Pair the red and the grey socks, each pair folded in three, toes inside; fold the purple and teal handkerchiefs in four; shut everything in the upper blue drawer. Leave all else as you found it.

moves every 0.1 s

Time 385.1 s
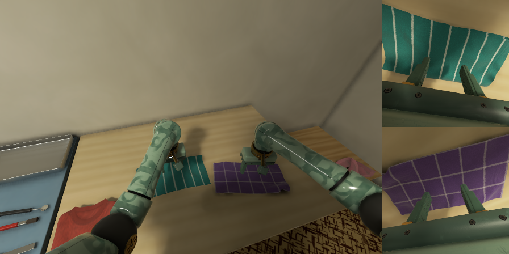C541 R562645342500600503400500501060e600587278 L482645345499600504403500476061e461601275 E500542

hold
hold
R501508500 L500508500
R501516500 L501516500
R500519499 L500519500
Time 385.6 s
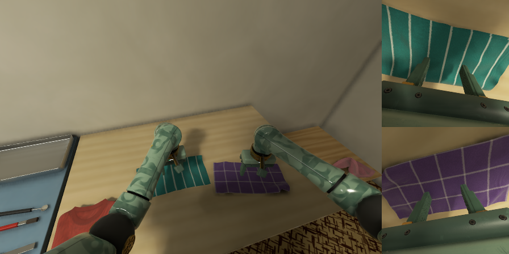C541 R563650342500600503400500501060e599588278 L482649345499600504403500476061e459602275 E500542

R500517499 L501517500
R500513499 L501513499
R500508500 L500508499
R500505500 L499506500
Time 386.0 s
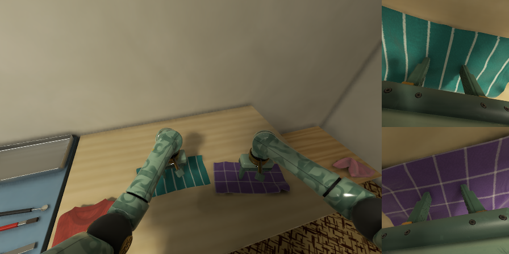C541 R563655342500600503400500501060e597590277 L482655345499600504403500476061e458602275 E500542

R500505499 L500505500
R500503499 L500503500
hold
hold
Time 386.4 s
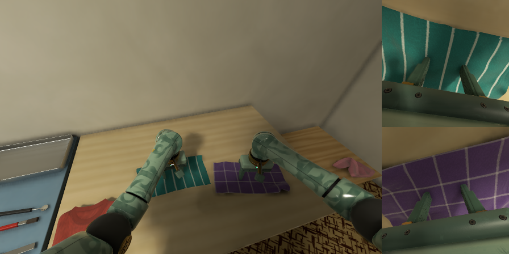C541 R563656342500600504400500501060e597591277 L482656345499600504403500476061e457602275 E500542

L500501500500499500497
L500502501
L500502501
hold
hold
